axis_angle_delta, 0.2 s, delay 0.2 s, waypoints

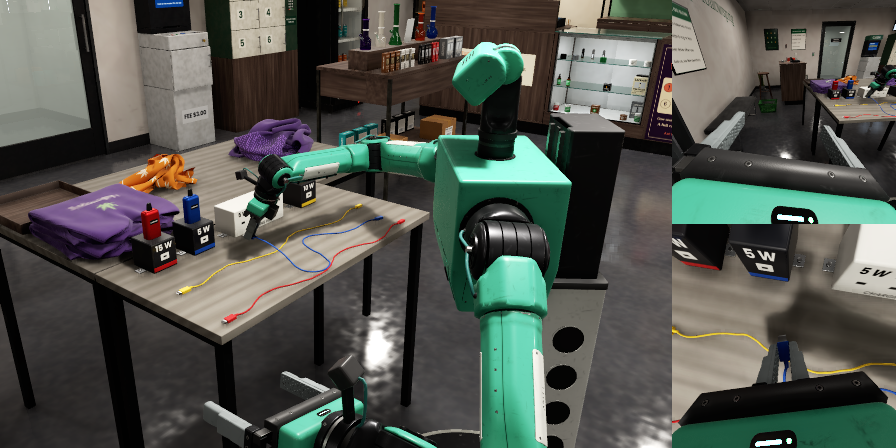R 623 -366 73, 38 -11 -92, -26 -97 1, 16. L 451 620 302, 78 -62 -7, -62 -76 -21, 110. Base. Camera 340 1203 772, 2 -92 -39, -100 -3 1

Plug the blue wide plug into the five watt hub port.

right position: -3.8 -7.7 -1.7; rotation: 0.00 0.03 -1.00 15.7; gripper: 0.0
left position: 0.0 0.0 0.0; rotation: 0.61 -0.48 0.63 0.1
base: 0.0 0.0 0.0
